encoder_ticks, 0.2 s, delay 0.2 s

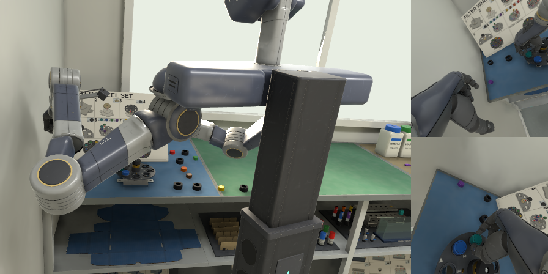R joints -19 56 -49 59 32 -64 11, 514 211 63, 0 0 -100, 65 76 0, 10, tips 15 29 124, 16 63 125, 7 45 63, -10 42 56, -22 42 51. L joints 103 70 -66 115 77 -83 5, 372 421 217, 0 0 -100, -100 0 0, 54, tips 15 1 124, 15 -94 125, 6 -43 75, -10 -40 66, -21 -39 59. Torso joints 612. Base. Camera -666 556 613, 82 -48 -32, -47 -88 11
1834,2685,1491,2718,2418,1324,2177,10,15,29,124,16,63,125,7,45,63,-10,42,56,-22,42,51,3216,2850,1302,3359,2927,1105,2109,54,15,1,124,15,-94,125,6,-43,75,-10,-40,66,-21,-39,59,612,0,0,2048

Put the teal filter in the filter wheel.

1834,2680,1490,2717,2415,1329,2177,0,16,41,120,17,51,122,7,44,64,-10,42,56,-22,42,51,3216,2850,1302,3359,2927,1105,2109,55,15,1,124,15,-94,125,6,-44,74,-10,-40,66,-21,-39,59,612,0,0,2048
